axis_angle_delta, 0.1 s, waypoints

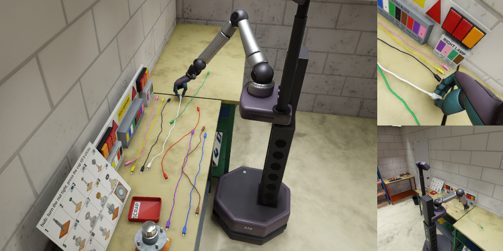R 540 -121 897, -2 10 -99, 99 15 0, 6, tips 13 35 124, 24 56 126, 5 57 125, -10 42 56, -22 41 51. Base. Camera 66 1605 2070, 19 -76 -62, -97 -24 0

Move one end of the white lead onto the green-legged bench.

position: 0.1 -11.8 -0.4; rotation: 0.03 0.01 -1.00 6.5; gripper: 0.0; thumb: 0.8 4.5 -2.7; index: -0.6 -2.4 -1.2; middle: 0.0 -2.2 -1.2; ring: -0.1 0.1 0.0; little: 0.0 0.0 0.0
base: -0.1 0.0 0.0
